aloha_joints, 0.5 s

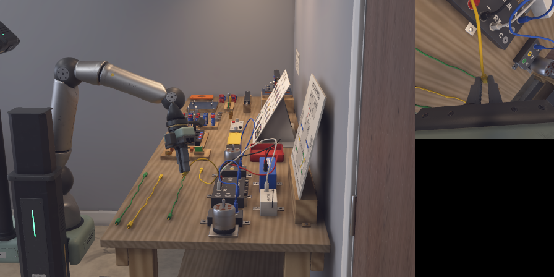R joints 77 6 -21 103 -21 59 -41, -88 -466 110, -37 -18 -91, -66 -64 40, 11. Torso joints 329. Base. Camera -1801 -705 670, 96 9 -26, 9 -100 -2
[1.339, 0.105, -0.365, 1.802, -0.373, 1.030, -0.714, 0.10, 0.329, 0.000, 0.000, 0.000]

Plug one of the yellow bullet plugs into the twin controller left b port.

[1.260, 0.124, -0.354, 1.777, -0.238, 0.822, -0.185, 0.00, 0.329, 0.000, 0.000, 0.000]
